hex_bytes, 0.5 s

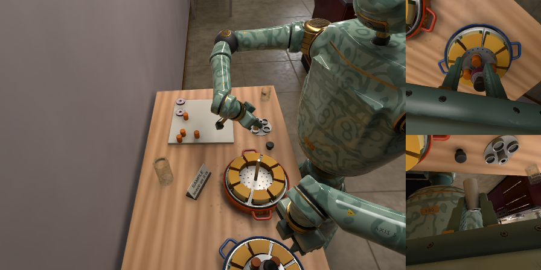R 157 681 665, 61 73 32, -45 -1 89, 23. L 172 640 213, 0 100 0, 32 0 -95, 36. Base. Camera 867, -5 75 67, 100 7 0

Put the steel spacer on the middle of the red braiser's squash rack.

8C43424759267FA92CE24800800800800800800AD1800800800
